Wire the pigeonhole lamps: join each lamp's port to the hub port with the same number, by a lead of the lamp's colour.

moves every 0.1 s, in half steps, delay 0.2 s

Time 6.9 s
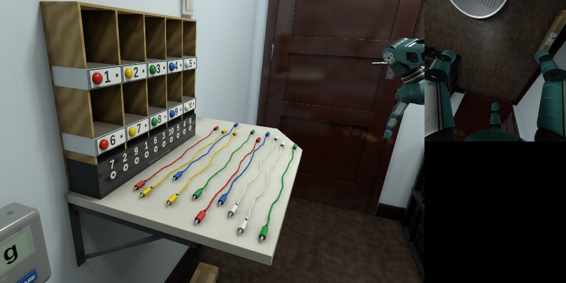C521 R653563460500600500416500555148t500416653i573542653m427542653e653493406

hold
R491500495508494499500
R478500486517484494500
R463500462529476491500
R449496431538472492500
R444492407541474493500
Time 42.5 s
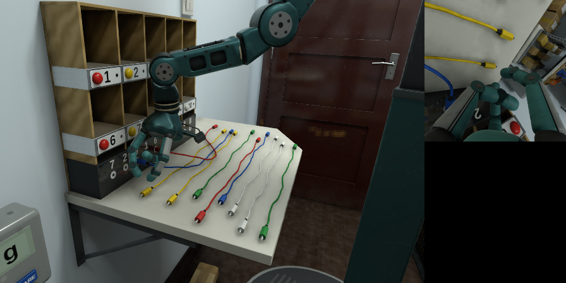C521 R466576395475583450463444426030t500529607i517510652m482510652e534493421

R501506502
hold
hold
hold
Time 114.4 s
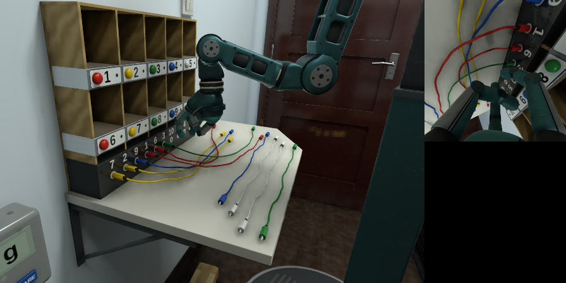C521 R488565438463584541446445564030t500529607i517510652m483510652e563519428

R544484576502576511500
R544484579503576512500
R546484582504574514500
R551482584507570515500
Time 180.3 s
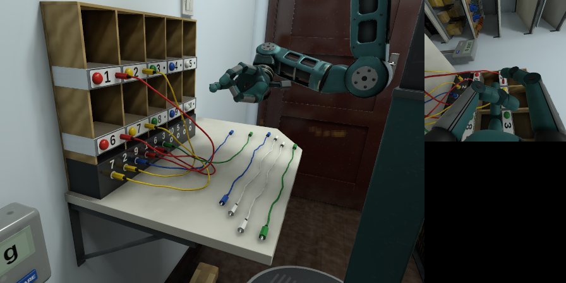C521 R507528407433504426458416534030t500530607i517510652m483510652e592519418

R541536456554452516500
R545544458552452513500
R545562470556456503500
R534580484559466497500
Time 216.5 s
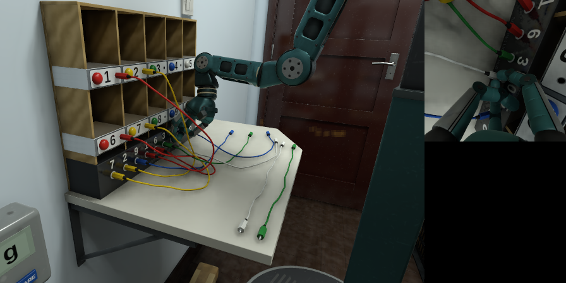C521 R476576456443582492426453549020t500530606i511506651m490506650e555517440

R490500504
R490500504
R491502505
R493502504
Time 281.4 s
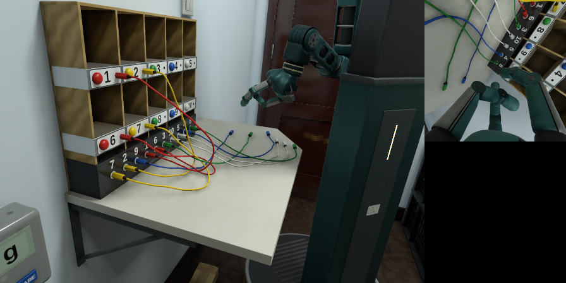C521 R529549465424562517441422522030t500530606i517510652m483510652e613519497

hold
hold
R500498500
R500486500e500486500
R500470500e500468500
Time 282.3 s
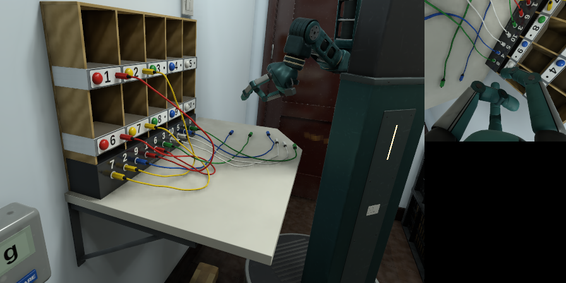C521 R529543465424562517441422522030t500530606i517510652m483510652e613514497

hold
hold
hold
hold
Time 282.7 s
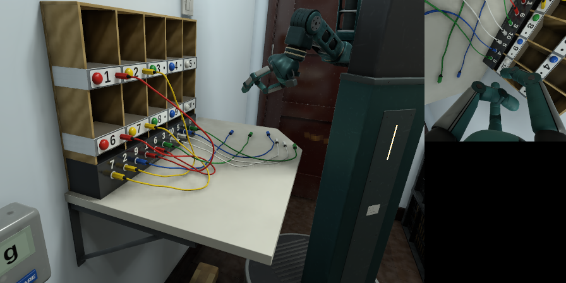C521 R529538465424562517441422522030t500530606i517510652m483510652e613508497

R518514503498512496500
R536530508494524492500
R550542510488540489500
R556546512483556487500
R554544510481564485500
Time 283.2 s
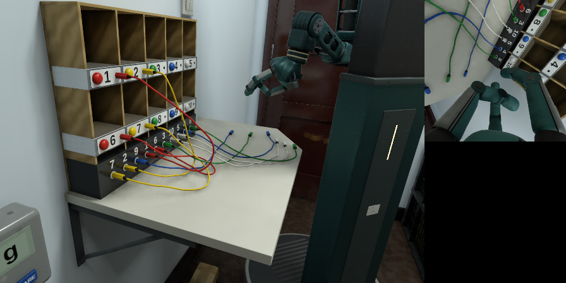C521 R533541466427565523441424528030t500530606i517510652m483510652e614508498

R546540510479566487500
R540536512478568489500
R535532514480570489500
R534530511485570487500
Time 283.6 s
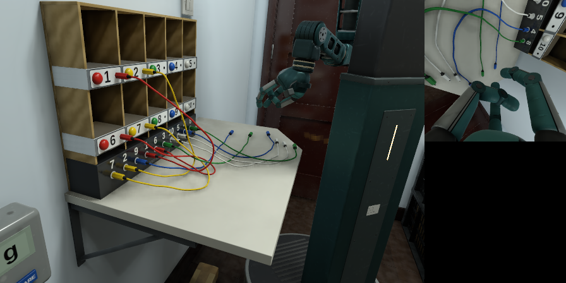C521 R545551468449575541456436562030t500530606i517510652m483510652e614508500

R530528509486570489500
R528528509488570489500
R528530509490570490500
R530532511494570490500
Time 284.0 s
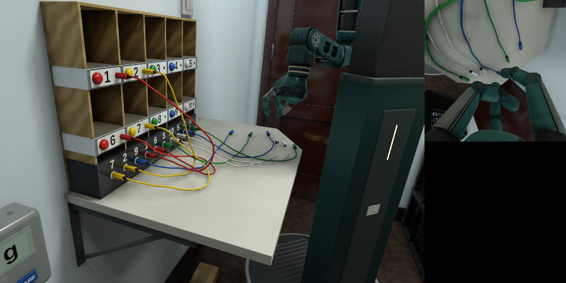C521 R553558471481584550491447584030t500530606i517510652m483510652e614508498

R535536516499570488500
R545544518503568488500
R551548520504562490500
R547544518506544492500
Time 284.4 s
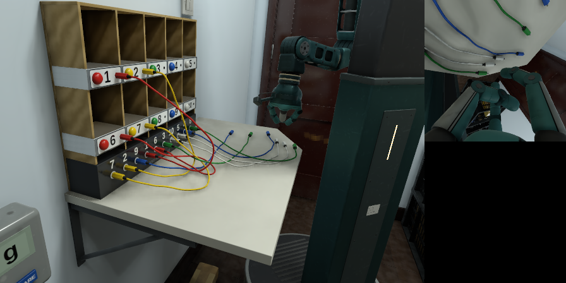C521 R561566474515587548532450581030t500530606i517510652m483510652e614509496

R537534514506526496500
R522518507504512498500
hold
R500500500
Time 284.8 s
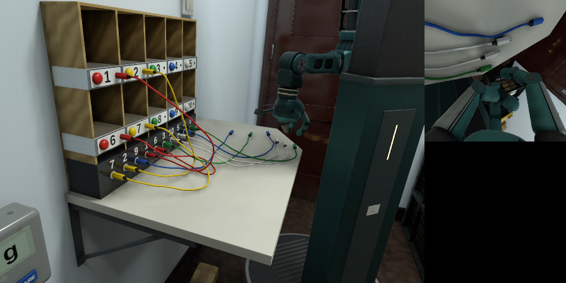C521 R572575477536583542554444563030t500530606i517510652m483510652e617508497

hold
R500502498498496502500
R503516486496482504500
R503530476494468504500
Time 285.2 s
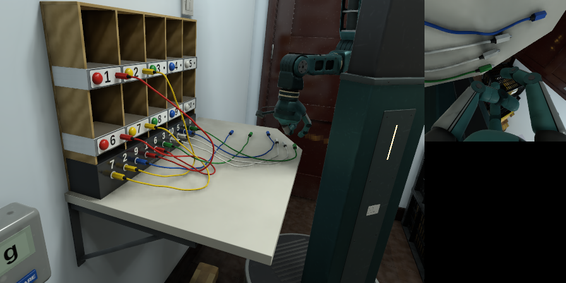C521 R572576478537583542555444562030t500530606i517510652m483510652e617508497

R501538480494472504500
R501540488496484504500
R500530494
R500516498498498500500
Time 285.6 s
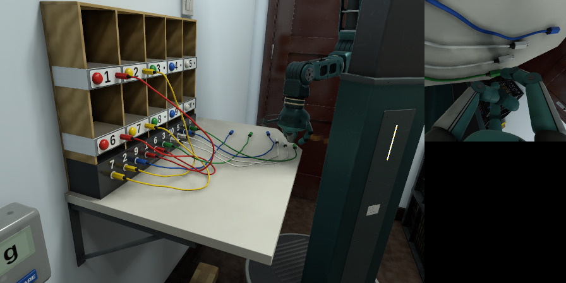C521 R573583474527585545544448573030t500530606i517510652m483510652e617508499

R500506500
hold
Ri499500501m501500501
hold
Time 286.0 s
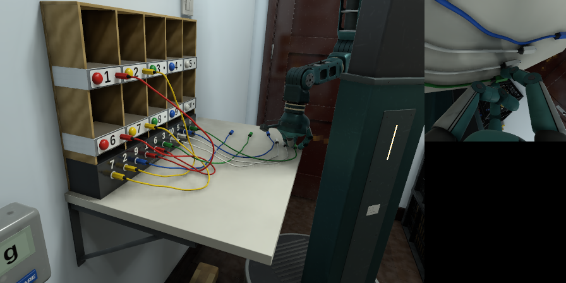C521 R573586473526586545543448574030t500530606i517510652m483510652e616508499

hold
R500502502m501499501
R500500502
hold
R502500502i500500499m500500498
Rm500500497
Rm500500497
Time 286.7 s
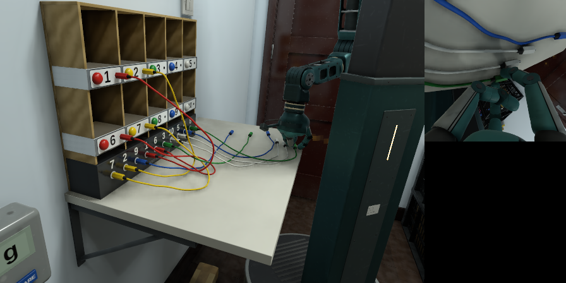C521 R572585473526586545543449574030t500530606i517510653m483510654e616508499

Ri491495500m509495500
Ri479488487m520489489
Ri479488486m520488488
Ri479488485m521488485
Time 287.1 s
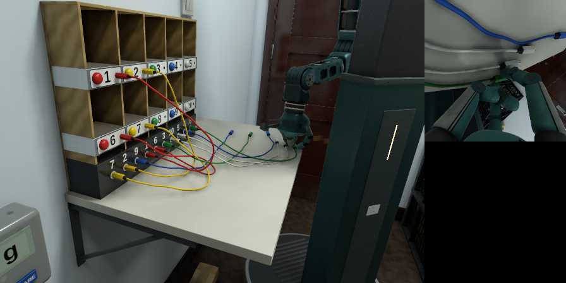C521 R573585473526586545543449574028t500530606i516509652m484509651e616508499

Ri479488485m520488485
Rm520488484
hold
hold
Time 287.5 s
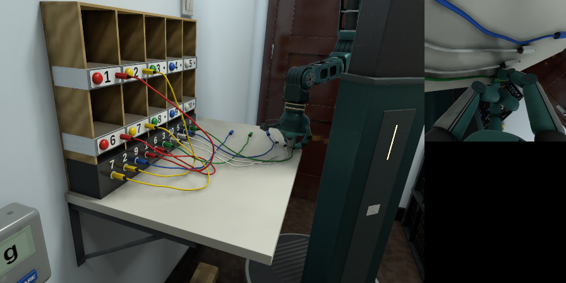C521 R573585473526586545543449574020t500530606i511507651m490506649e616508499

hold
hold
R500498500
R500494500
R500478500
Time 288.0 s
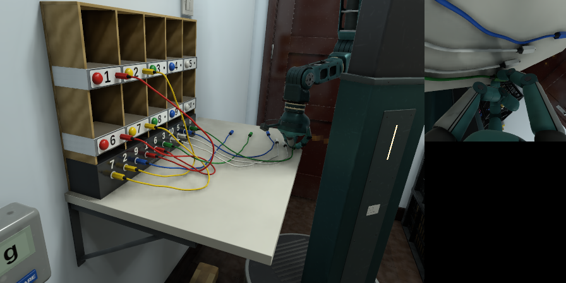C521 R573585473526586545543449574020t500530606i511507651m490506649e616508499

R498462496500494500500
R493456476500470500500
R486458455500446500500
R480460449500432502500
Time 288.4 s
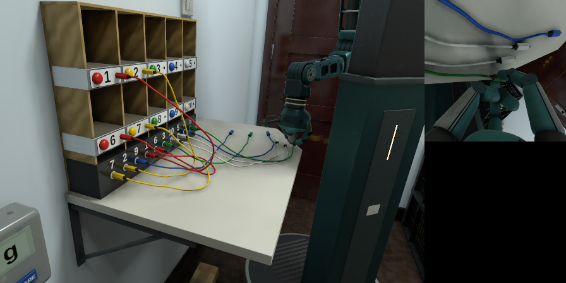C521 R572581473525586545542449575020t500530606i511507651m490506649e617508500

R478460453502426506500
R474462457504426510500
R467468465503428512500
R457470470505428516500
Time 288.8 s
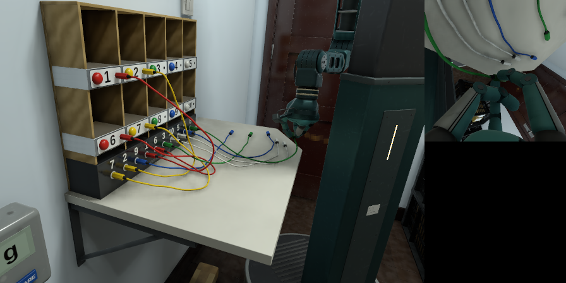C521 R568571463499586551503449586020t500530606i511507651m490506649e611508500

R447470472507428520500
R435472473509430522500
R425474475509430522500
R411476478507430522500
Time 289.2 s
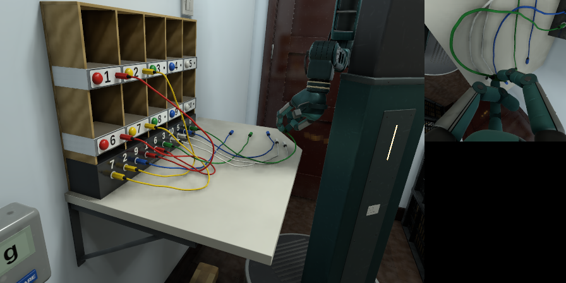C521 R558564456461581544465443574020t500530606i511507651m490506649e609509500

R399478482503432524500
R389482483495440520500
R383486483487452513500
R379492485476464509500
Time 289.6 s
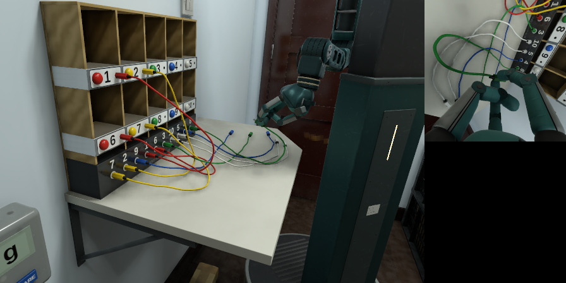C521 R538559450431570519444432547020t500530606i511507651m490506649e610509498

R376496487464472504500
R376498489448478498500
R380496493438484493500
R388492501432492493500
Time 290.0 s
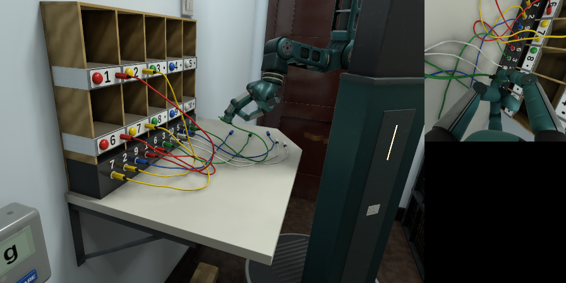C521 R511557446425565486436435541020t500530606i511507651m490506649e603510489

R404488504432496491500
R428488505444500492500
R452488506460504492500
R478494503480502495500
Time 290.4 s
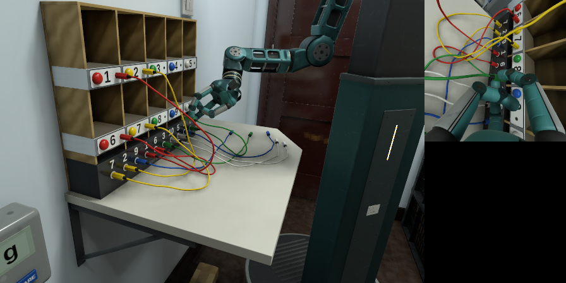C521 R487555445431553450429465561020t500530606i511507651m490506649e580507487

hold
hold
hold
hold
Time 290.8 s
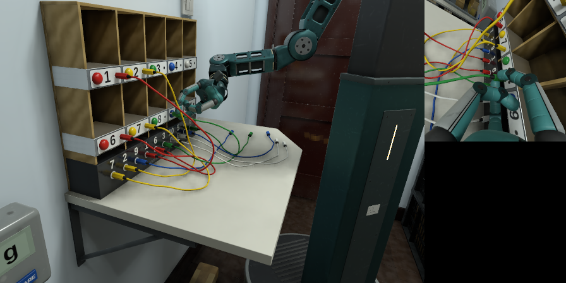C521 R480553445432545442429479567020t500530606i511507651m490506649e570504489

R486514505490502504500
R475524513484502505500
R475518515488502503500
R484506509
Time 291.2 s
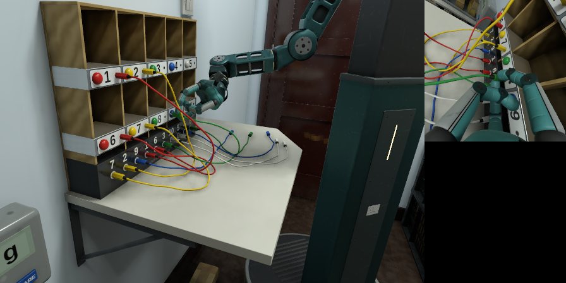C521 R480554446431543441429480568020t500530606i511507651m490506649e568504489

R488500507
R488498507
R490496508
hold
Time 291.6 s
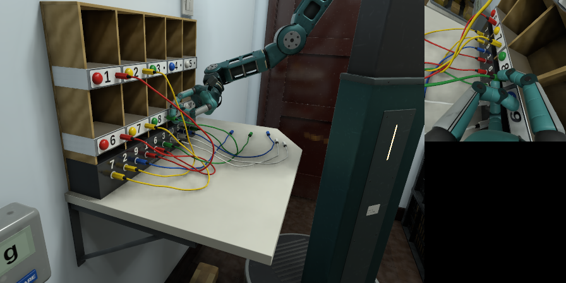C521 R476557448431539439430483569020t500530606i511507651m490506649e561500491

hold
hold
hold
hold
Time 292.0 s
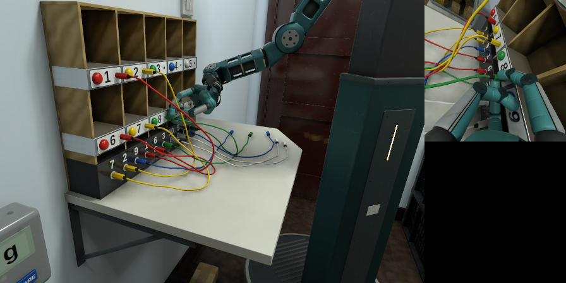C521 R475557448431539439430483569020t500530606i511507651m490506649e560499491

R494498502
hold
hold
hold
